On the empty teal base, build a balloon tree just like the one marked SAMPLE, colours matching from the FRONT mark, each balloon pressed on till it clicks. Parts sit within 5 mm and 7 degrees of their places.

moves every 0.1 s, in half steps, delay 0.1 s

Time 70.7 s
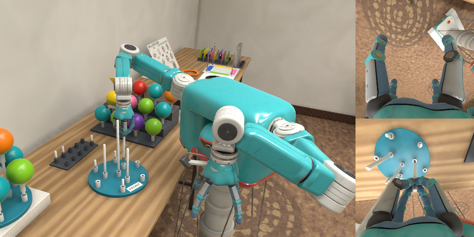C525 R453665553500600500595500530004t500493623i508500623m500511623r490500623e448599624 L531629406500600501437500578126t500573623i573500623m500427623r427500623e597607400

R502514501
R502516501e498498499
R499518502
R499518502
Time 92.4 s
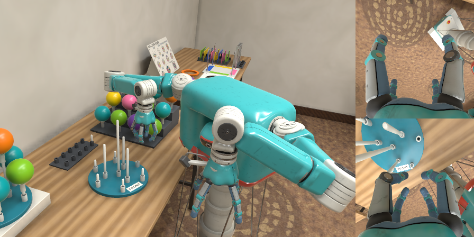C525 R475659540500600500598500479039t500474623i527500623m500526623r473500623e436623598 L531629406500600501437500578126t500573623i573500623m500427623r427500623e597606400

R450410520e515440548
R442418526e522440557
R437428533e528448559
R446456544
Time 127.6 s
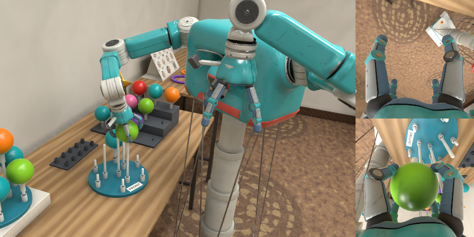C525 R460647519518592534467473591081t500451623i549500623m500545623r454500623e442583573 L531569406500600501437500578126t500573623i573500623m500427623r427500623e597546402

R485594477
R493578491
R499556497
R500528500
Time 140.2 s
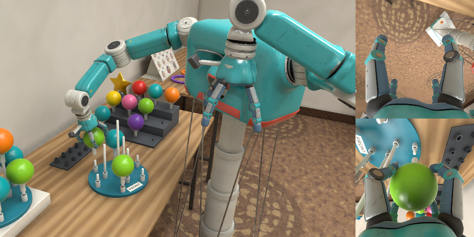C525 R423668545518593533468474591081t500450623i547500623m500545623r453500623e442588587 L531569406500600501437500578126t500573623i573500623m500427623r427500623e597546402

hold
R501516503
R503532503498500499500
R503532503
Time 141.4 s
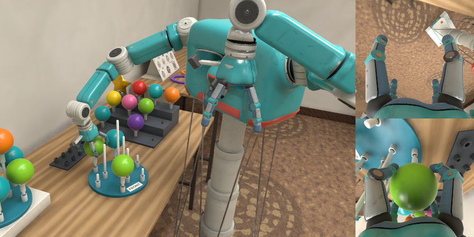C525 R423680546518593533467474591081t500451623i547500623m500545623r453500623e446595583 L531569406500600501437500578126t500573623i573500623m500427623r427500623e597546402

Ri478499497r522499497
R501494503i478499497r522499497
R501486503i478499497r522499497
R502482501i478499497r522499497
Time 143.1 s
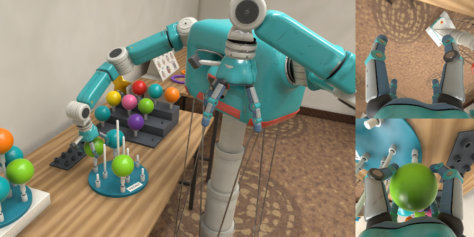C525 R423680546518593533467474591081t500451623i547500623m500545623r453500623e446594583 L531569406500600501437500578126t500573623i573500623m500427623r427500623e597546402

Ri478498497r522498497
Rt500510499i483499498m500484498r517499498
Rt500504500i494500500m500495500r506500500
R501496503t500499500i501500500m500501500r499500500
Rt500498500i502500500m500502500r498500500
Rt500497500i503500500m500503500r497500500
R501496498t500496500i504500500m500504500r496500500
R501492498t500489500i512500500m500514500r488500500
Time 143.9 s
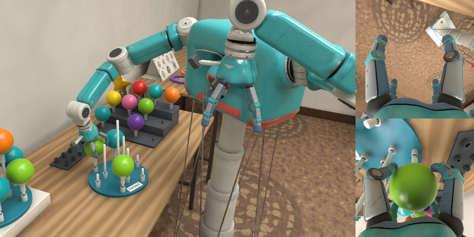C525 R423680546518593533467474591087t500447623i550500623m500548623r450500623e445594583 L531569406500600501437500578126t500573623i573500623m500427623r427500623e597547402

R498482495i512500500m500514500r488500500
R496470492501500503500
R495462490
R493458489
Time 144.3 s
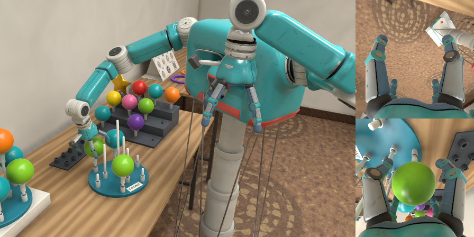C525 R422676544517593533467474591111t500437623i561500623m500561624r438500623e444592583 L531569406500600501437500578126t500573623i573500623m500427623r427500623e597546402

R488442493
R483428507
R478428537500498500500
R476436568500496500500
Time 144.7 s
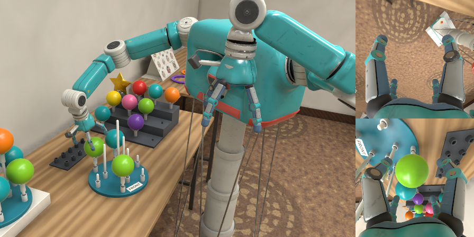C525 R419665544517593533467474591112t500437623i562500623m500562623r437500623e442586585 L531569406500600501437500578126t500573623i573500623m500427623r427500623e597546402

R476452591500490500500
R476470602500484500500
R479488605501482498500
R481500606501482498500
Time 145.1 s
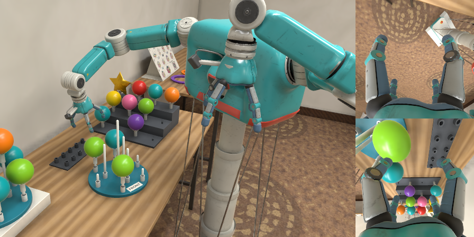C525 R413654565513593534459474587112t500437623i562500623m500562623r437500623e441576605 L531569406500600501437500578126t500573623i573500623m500427623r427500623e597546402

R481512606500482500500
R482520604500480500500
R486528603500480500500
R489534602500482500500
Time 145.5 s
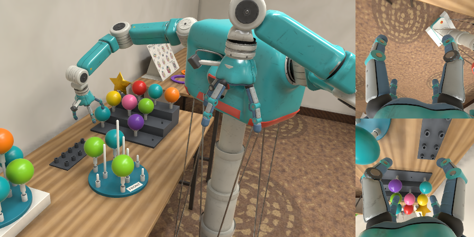C525 R409657585509593536448474581112t500437623i562500623m500562623r437500623e444573616 L531569406500600501437500578126t500573623i573500623m500427623r427500623e597547402

R491538601500482500500
R493538602500482500500
R495536602499480502500
R499534602499482502500
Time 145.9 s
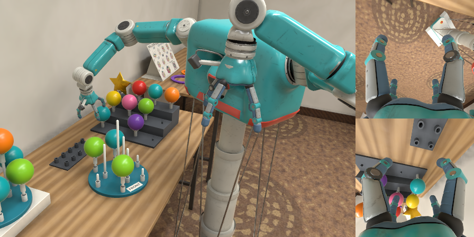C525 R407665607505593537437474573112t500437623i562500623m500562623r437500623e448573626 L531569406500600501437500578126t500573623i573500623m500427623r427500623e597547402

R503528603500486500500
R507522605500492500500
R509520605
R511518600
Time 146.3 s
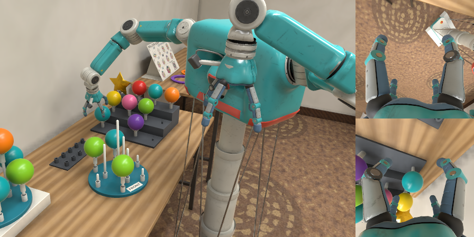C525 R407672630500593537429474566112t500437623i562500623m500562623r437500623e453572634 L531569406500600501437500578126t500573623i573500623m500427623r427500623e597547402

R509518576
R506520549
R504514523
hold
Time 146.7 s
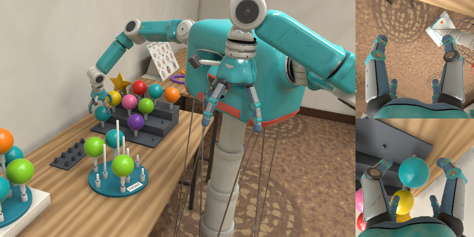C525 R409677647500593537429474566112t500437623i562500623m500562623r437500623e456574638 L531569406500600501437500578126t500573623i573500623m500427623r427500623e597546402

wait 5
R500498500
hold
hold
R502518507t500506500i496500500m500497500r504500500
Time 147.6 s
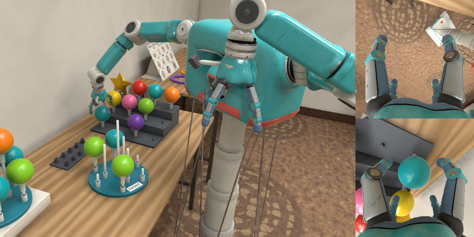C525 R409678648500593537429474566112t500437623i562500623m500562623r437500623e456574638 L531569406500600501437500578126t500573623i573500623m500427623r427500623e597546402

R503536516m500496500r505500500
R501544520i495500500m500496500
R500540519t500503500i495500500m500496500r505500500
R501534515i495500500m500496500r505500500
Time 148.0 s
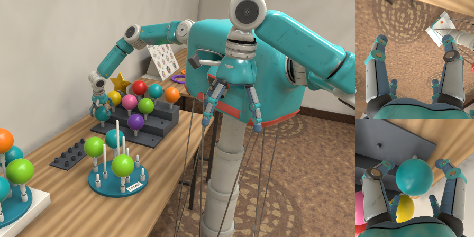C525 R409684650500593537429474566103t500442623i559500623m500559623r441500623e456580636 L531569406500600501437500578126t500573623i573500623m500427623r427500623e597546402

R502524511i495500500m500496500r505500500
R502512507t500502500i495500500m500496500r505500500
Rt500503500i495500500m500495500r505500500
Rt500503500i495500500m500495500r505500500
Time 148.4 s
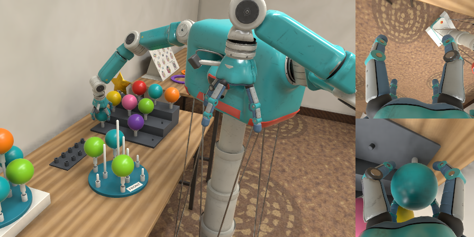C525 R409690653500593537429474566097t500444623i553500623m500555623r447500623e457586634 L531569406500600501437500578126t500573623i573500623m500427623r427500623e597547402

Rt500503500i495500500m500495500r505500500
Rt500504500i495500500m500495500r505500500
Rt500504500i499500500m500495500r501500500
Rt500504500i501500500m500495500
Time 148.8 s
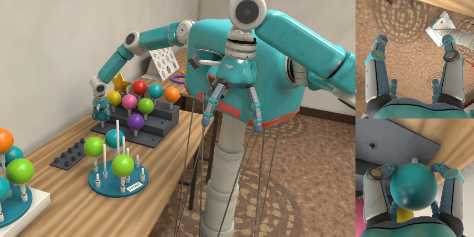C525 R409690653500593537429474566088t500448623i549500623m500550623r451500623e457586634 L531569406500600501437500578126t500573623i573500623m500427623r427500623e597546402

Rt500499500m500495500
R502496501t500504500i491500500m500493500r508500500
R500484500t500510499i483500498m500485498r517500498
R500470500t500517499i476500497m500479497r524500497
R500456494i478500497
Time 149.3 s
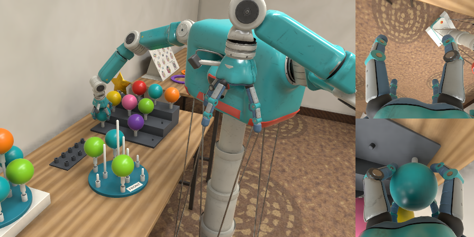C525 R409689653500593537429474566083t500450623i548500623m500546623r452500623e457585635 L531569406500600501437500578126t500573623i573500623m500427623r427500623e597547402

R503448480t500515499m500480497
R505444451
R506444424500498500500
R507448409501498503500r522499497
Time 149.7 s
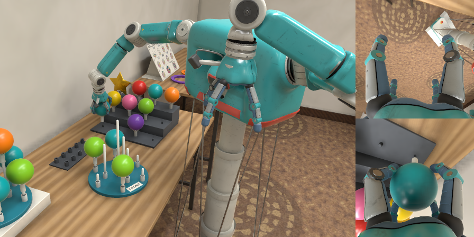C525 R409679647500593537429474566081t500451623i547500623m500545623r453500623e456575638 L531569406500600501437500578126t500573623i573500623m500427623r427500623e597546402

R507454405502500505500
R507458405502500507500e485480484
R507460405503498510500e485484482
R508462403503498510500e483494477
